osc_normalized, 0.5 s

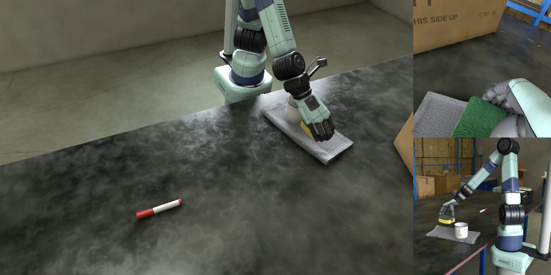R 474 20 97, -3 34 -94, 100 8 0, 79, tips 16 -2 124, 21 93 125, 4 92 125, -13 90 122, -27 86 110. Camera 1011 -604 803, -64 27 -72, 38 92 0

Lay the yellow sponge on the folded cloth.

[-0.039, 0.317, -0.303, -0.008, -0.004, 0.170, -0.33, 0.000, 0.000, 0.000, 0.000, 0.000, 0.000, 0.000, 0.000, 0.000, 0.000, 0.000, 0.000, 0.000, 0.000, 0.000]
